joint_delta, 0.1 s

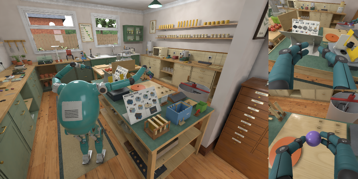R joints 28 97 23 47 72 -64 97, 472 -863 271, 55 -51 -66, -68 -73 -1, 37, tips 0 -27 145, 12 26 146, -12 27 147. L joints 99 58 -28 117 -107 64 -60, 537 -1 389, 57 -74 -36, -79 -61 0, 25, tips 0 21 146, 12 -20 147, -12 -20 147. Torso joints 392. Base. Camera -1083 -510 792, 90 -6 -43, -7 -100 -1

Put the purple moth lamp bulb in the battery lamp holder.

R465513594543518440460485t500509498i500495499m500491498 L500500500500500500500499t500500500i500500500m500499500
